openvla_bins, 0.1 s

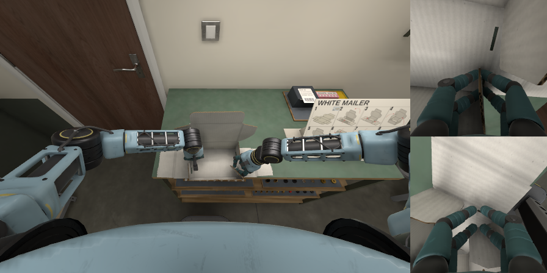R 157 137 691, -29 41 86, 40 87 -28, 5, tips 19 -11 131, 19 11 131, -19 9 130, -19 -10 131. L -53 90 732, -3 35 94, -99 12 -8, 0, tips 19 9 129, 19 -4 129, -19 0 125, -19 13 132. Base. Head 0 58. Camera 1539, 0 -53 -85

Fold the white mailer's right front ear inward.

124 131 127 117 134 118 13 128 128 128 128 128 128 128 128 128 128 128 128 128 128 128 128 128 128 0 128 128 128 128 128 128 128 128 128 128 128 128 128 128 128 128 128
